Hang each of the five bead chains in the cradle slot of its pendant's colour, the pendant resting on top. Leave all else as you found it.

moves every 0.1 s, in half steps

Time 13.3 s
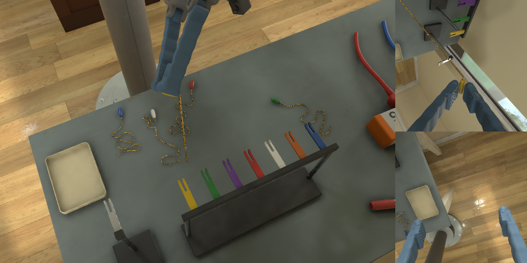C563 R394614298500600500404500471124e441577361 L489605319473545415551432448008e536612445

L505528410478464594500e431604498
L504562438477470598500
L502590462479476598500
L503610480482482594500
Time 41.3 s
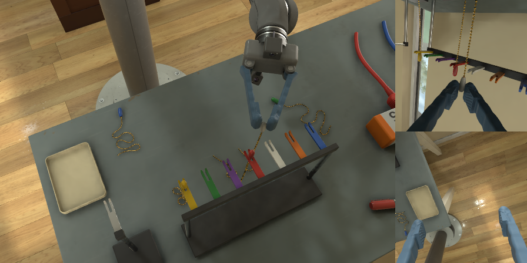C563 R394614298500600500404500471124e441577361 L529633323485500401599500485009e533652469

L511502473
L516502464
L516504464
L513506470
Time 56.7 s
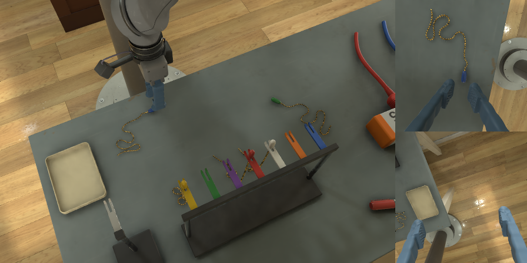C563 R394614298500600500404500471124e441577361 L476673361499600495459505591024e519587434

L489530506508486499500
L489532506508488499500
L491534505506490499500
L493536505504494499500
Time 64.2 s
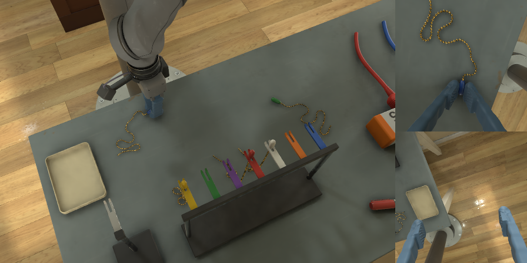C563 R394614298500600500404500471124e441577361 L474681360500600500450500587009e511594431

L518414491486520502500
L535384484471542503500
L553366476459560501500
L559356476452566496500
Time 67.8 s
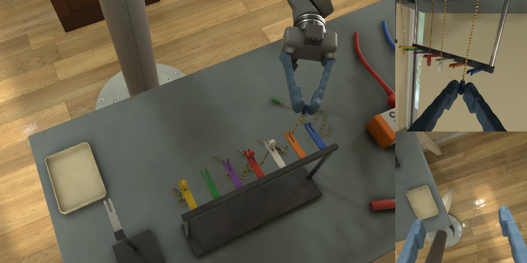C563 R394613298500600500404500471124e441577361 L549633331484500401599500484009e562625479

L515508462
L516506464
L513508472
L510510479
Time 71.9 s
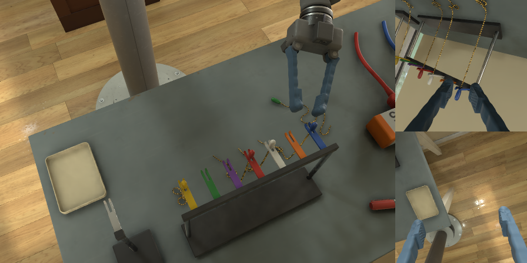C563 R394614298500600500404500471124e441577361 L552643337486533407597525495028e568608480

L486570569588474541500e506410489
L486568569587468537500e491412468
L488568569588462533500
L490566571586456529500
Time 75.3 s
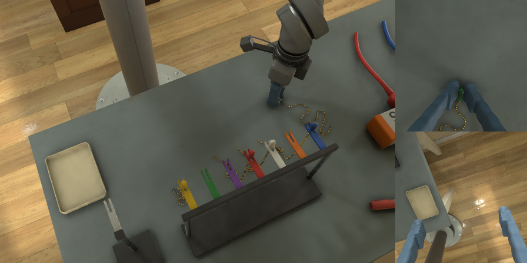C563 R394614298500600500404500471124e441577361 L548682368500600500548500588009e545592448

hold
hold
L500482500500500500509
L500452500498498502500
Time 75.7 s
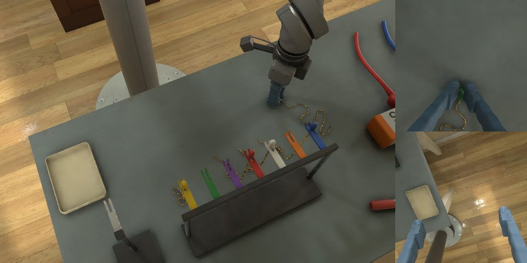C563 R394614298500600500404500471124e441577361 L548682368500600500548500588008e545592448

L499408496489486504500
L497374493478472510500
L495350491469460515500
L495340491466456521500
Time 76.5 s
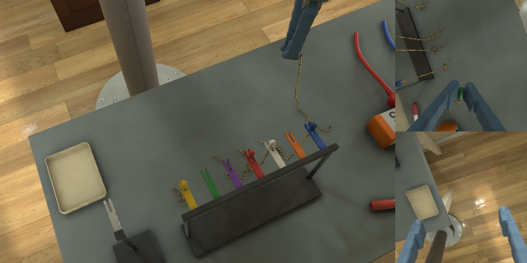C563 R394614298500600500404500471124e441577361 L546633365489593465504536593009e562569471

L456354448462450542500
L439368431462450546500
L420392411463452551500
L406414397463456553500
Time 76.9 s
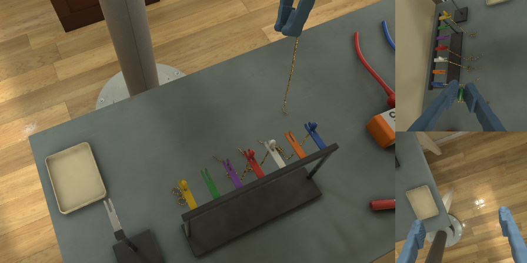C563 R394614298500600500404500471124e441577361 L536608354481578440465552578009e563567475

L397440387465462553500
L390458382467466551500
L389472380469470552500
L389484378469472554500e446552422
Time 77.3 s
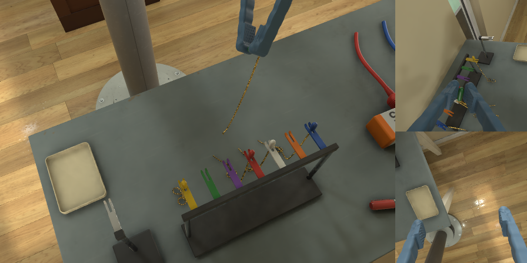C563 R394614298500600500404500471124e441577361 L518599333475557422433549557009e558573464

L396512381467474561500
L409546391466476567500
L437592418466480569500
L464624447466484567500
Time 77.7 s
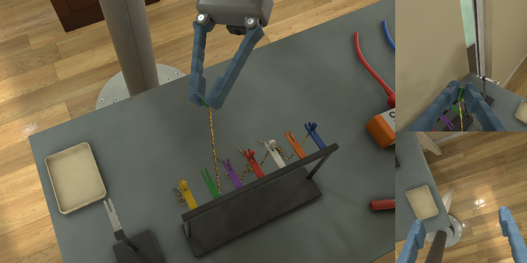C563 R394614298500600500404500471124e441577361 L502605314471530409411527537009e549591452

L489640472472490560500
L501636484477492551500
L504610490484496534500
L501580496491498517500
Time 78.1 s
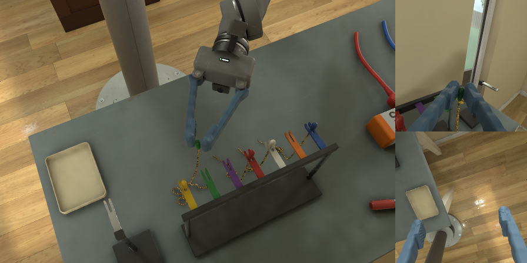C563 R394614298500600500404500471124e441577361 L501627310470507405405502531009e541623453

L500544498
hold
hold
L500502500500500500500
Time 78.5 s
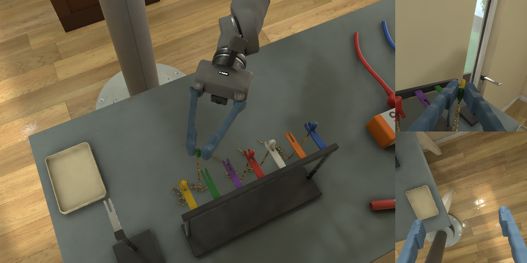C563 R394614298500600500404500471124e441577361 L501632310470504405405500530009e540626453

hold
hold
hold
hold
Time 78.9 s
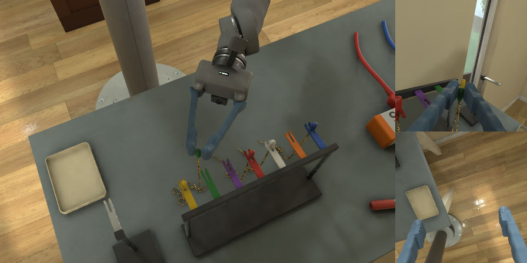C563 R394614298500600500404500471124e441577361 L501633310470504405405500530009e540626453

hold
hold
hold
L505506485
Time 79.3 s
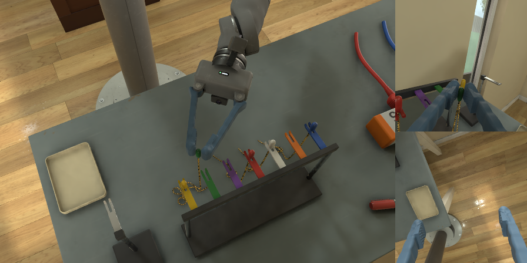C563 R394614298500600500404500471124e441577361 L501633310470504405405500530009e540626453

L511510471
L517508462
L519506463
L515506470
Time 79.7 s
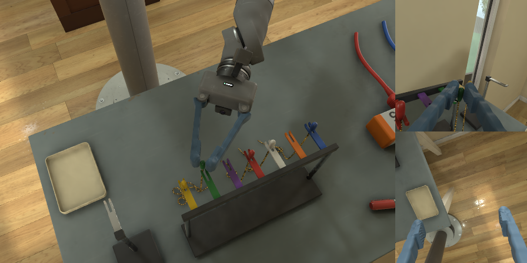C563 R394614298500600500404500471124e441577361 L503634304469504405405500531009e537616447

L512508478
L508506487
hold
hold
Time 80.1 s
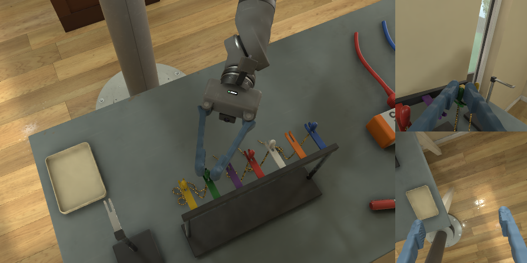C563 R394614298500600500404500471124e441577361 L505635301470504405405500530009e534613444

hold
hold
hold
hold
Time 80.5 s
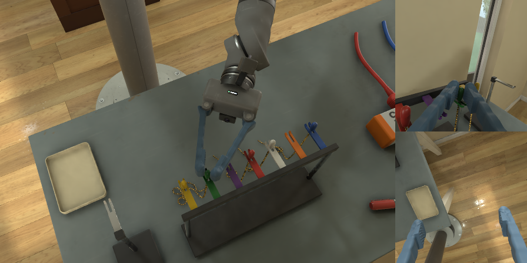C563 R394614298500600500404500471124e441577361 L505635301470504405405500530009e534613444

hold
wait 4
L500500500500500500510
hold
hold
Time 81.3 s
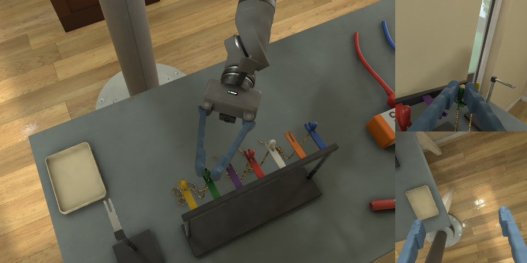C563 R394614298500600500404500471124e441577361 L505635301470504405405500530016e534613444

hold
L501500504
L505496519
L510494538
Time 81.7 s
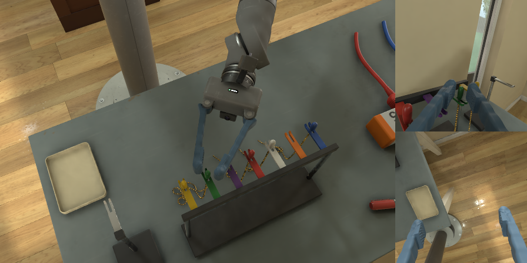C563 R394614298500600500404500471124e441577361 L505635303470504405405500530019e536613445

L504488561
L498482581500500502540
L496476597500502502540e539616596
L501474602498500500540e529602592
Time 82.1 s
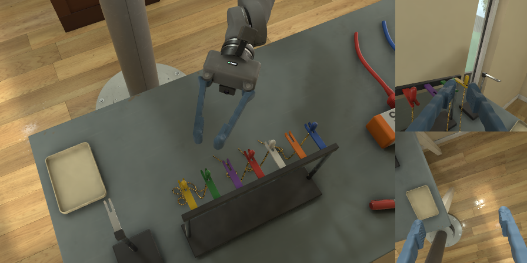C563 R394614298500600500404500471124e441577361 L505632317470505405405499530019e544629459

L504478586498500500540e524570575
L501484563498500500540
L500492535498502500540
L498496514498502500540
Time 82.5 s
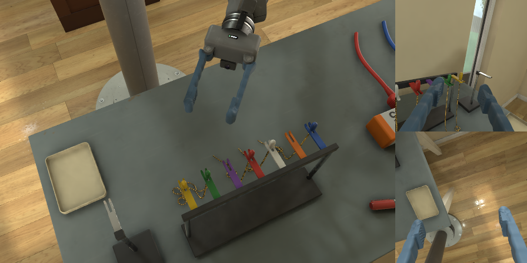C563 R394614298500600500404500471124e441577361 L506629328470504405405500530059e547639470

L498500502500500500540
L498500500500500500540
L498500500500500500540
L500500500500500500540
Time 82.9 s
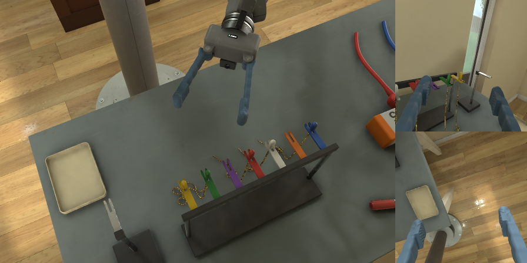C563 R394614298500600500404500471124e441577361 L505629328470504405405500530106e547640470

L500500500500500500524
hold
hold
L496498522
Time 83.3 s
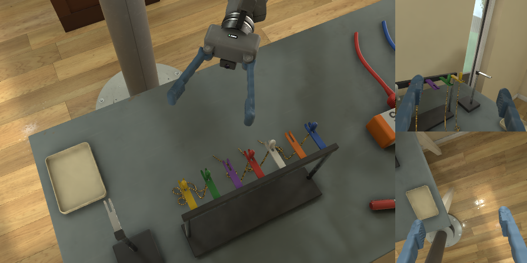C563 R394614298500600500404500471124e441577361 L505629328470504405405500530124e547640470

L494496546
L491496578
L488494593
L489496589
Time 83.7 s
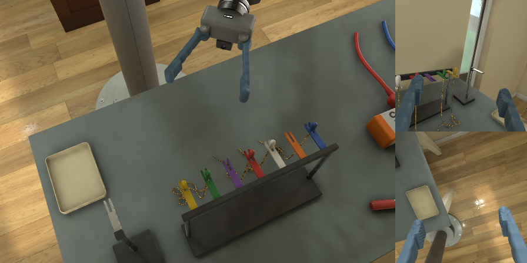C563 R394614298500600500404500471124e441577361 L504628342470505405405500530124e548647479

L490496569
L493498539
L497498518
hold
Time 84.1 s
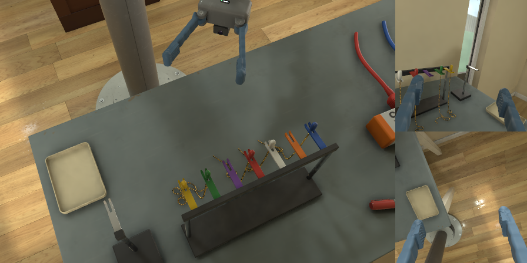C563 R394614298500600500404500472124e441577361 L503628349470504405405500530124e548651486

hold
hold
hold
hold
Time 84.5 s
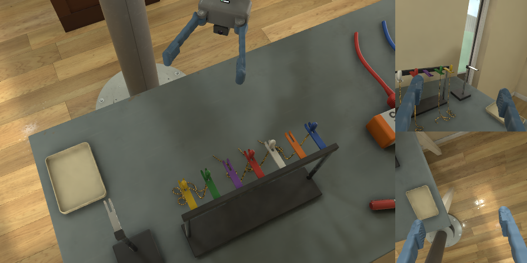C563 R394614298500600500404500471124e441577361 L503628349470504405405500530124e548651486

hold
hold
hold
hold
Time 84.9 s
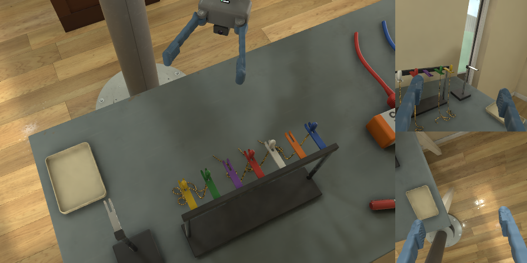C563 R394614298500600500404500471124e441577361 L503628349470504405405500530124e548651486

done
